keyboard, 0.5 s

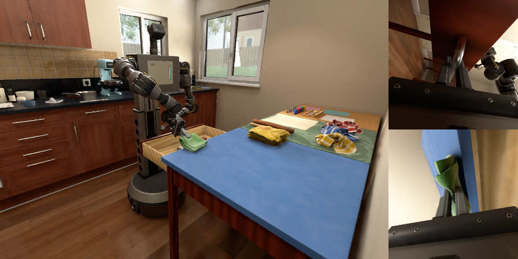R -31 384 964, 60 40 -69, -27 92 30, 9. L -120 509 1329, 25 10 -96, 7 -99 -8, 12. Base. Camera 1266, 1 33 94, 100 -2 0

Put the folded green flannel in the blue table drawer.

R> a14 r49 w11 i3 j3 x9 L> x12
